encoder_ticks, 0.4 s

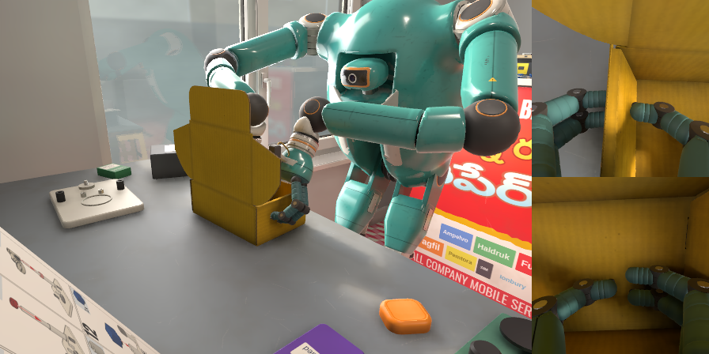R joints 86 38 -81 90 -115 73 -17, 513 -60 0, 17 0 -99, 4 -100 1, 9, tips 0 -12 127, 12 13 130, -12 14 126. L joints 67 37 -61 105 -157 86 -13, 546 76 39, 59 3 -81, 3 -100 -2, 18, tips 0 18 127, 12 -17 128, -12 -16 128. Torso joints 439. Base. Camera 982 539 344, -64 -70 -32, -74 68 0
3025,2476,1132,3073,735,2882,1855,9,0,-12,127,12,13,130,-12,14,126,2808,2465,1348,3242,261,3025,1904,18,0,18,127,12,-17,128,-12,-16,128,439,0,0,2048

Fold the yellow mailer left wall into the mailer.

3015,2475,1127,3068,727,2868,1854,11,0,-13,128,12,13,130,-12,15,130,2805,2483,1357,3255,272,3015,1895,1,0,4,120,12,-3,124,-12,-4,124,438,0,0,2048
